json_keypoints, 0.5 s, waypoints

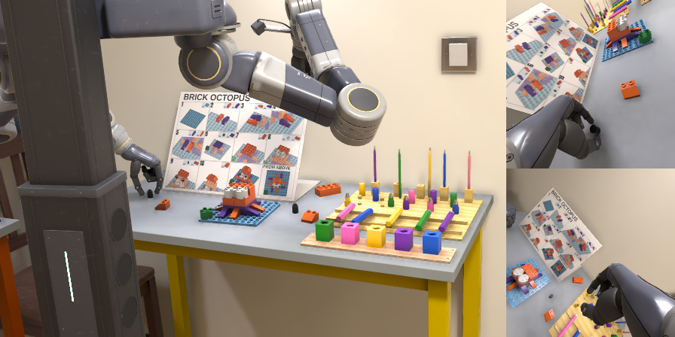R 398 -319 312, 0 0 -100, 99 17 0, 9, tips 15 30 124, 15 64 126, 6 43 74, -10 40 66, -22 40 59. L 532 172 22, 0 0 -100, -43 90 0, 15, tips 15 -26 125, 15 -68 126, 7 -43 74, -10 -40 66, -21 -39 60. Base. Camera -1179 -675 600, 92 29 -27, 28 -96 -7
{"right": {"points": [397.8, -318.9, 432.1, 383.8, -321.1, 312.0, 412.2, -316.1, 312.1], "thumb": [14.9, 29.7, 124.5], "index": [15.4, 64.0, 125.6], "middle": [6.1, 43.1, 74.2], "ring": [-9.8, 40.2, 66.0], "little": [-21.6, 39.6, 59.3]}, "left": {"points": [532.2, 172.2, 142.3, 524.5, 187.7, 22.2, 539.4, 156.1, 22.3], "thumb": [14.9, -25.7, 124.6], "index": [15.2, -67.9, 125.7], "middle": [6.5, -43.2, 74.4], "ring": [-9.7, -40.2, 66.3], "little": [-21.2, -38.9, 59.7]}, "base": [0.0, 0.0, 0.000]}

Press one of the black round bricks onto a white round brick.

{"right": {"points": [397.8, -319.1, 432.0, 384.0, -321.2, 312.0, 411.9, -316.3, 312.1], "thumb": [14.8, 29.1, 124.0], "index": [15.2, 63.4, 125.6], "middle": [6.1, 43.2, 74.4], "ring": [-9.8, 40.2, 66.1], "little": [-21.4, 39.6, 59.4]}, "left": {"points": [531.9, 171.9, 139.3, 526.1, 183.3, 19.3, 537.3, 159.7, 19.3], "thumb": [14.9, -31.6, 124.6], "index": [15.2, -61.9, 125.7], "middle": [6.5, -43.2, 74.7], "ring": [-9.8, -40.0, 65.8], "little": [-20.7, -38.6, 59.2]}, "base": [0.0, 0.6, 0.001]}
